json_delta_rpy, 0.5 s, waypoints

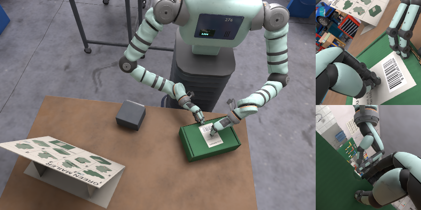R 380 -25 73, 65 43 -62, 52 35 78, 20, tips 13 26 104, 18 58 106, 4 60 106. L 443 26 94, 13 -17 -98, -54 81 -21, 0, tips 10 -40 101, 20 -36 103, 3 -43 106. Base. Camera 867 -256 1023, -52 1 -86, -5 100 4

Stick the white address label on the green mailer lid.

{"right": {"position": {"x": 4.8, "y": 0.6, "z": -9.2}, "rotation": {"roll": -0.6, "pitch": 1.3, "yaw": -0.2}, "grip": 0.06, "thumb": {"thumb_x": 0.1, "thumb_y": 5.5, "thumb_z": -1.7}, "index": {"index_x": 0.1, "index_y": -7.0, "index_z": -1.7}, "middle": {"middle_x": -0.2, "middle_y": -6.3, "middle_z": -2.5}}, "left": {"position": {"x": -27.4, "y": -8.7, "z": 10.6}, "rotation": {"roll": -0.2, "pitch": 0.7, "yaw": -0.3}, "thumb": {"thumb_x": 1.0, "thumb_y": 2.0, "thumb_z": 1.0}, "index": {"index_x": 0.0, "index_y": -4.0, "index_z": 1.0}, "middle": {"middle_x": 1.0, "middle_y": 2.0, "middle_z": -1.0}}, "base": {"forward": 0.1, "left": 0.1, "turn_left": 0.0}}
